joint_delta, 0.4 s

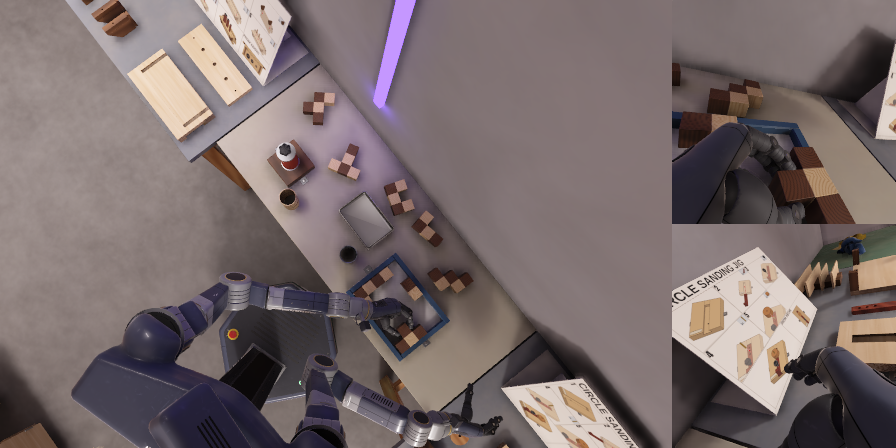R joints -28 15 100 111 9 -49 41, 341 -587 140, 79 -21 -58, -26 -97 0, 96, tips 15 -12 123, 21 106 124, 4 106 125, -13 107 122, -28 104 102. L joints -21 27 -47 64 31 -19 57, 385 -300 44, -26 -81 -52, -95 31 0, 28, tips 15 -24 124, 24 -67 126, 6 -67 125, -10 -43 55, -22 -42 51. Torso joints 610. Base. Camera 424 -21 1457, 8 5 -100, 57 -82 0

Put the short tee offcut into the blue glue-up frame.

R499500501500500500500500t500500500i500500500 L493497504494494507504485t503475492i498513496m500511496r500500500l501501501 B500500500
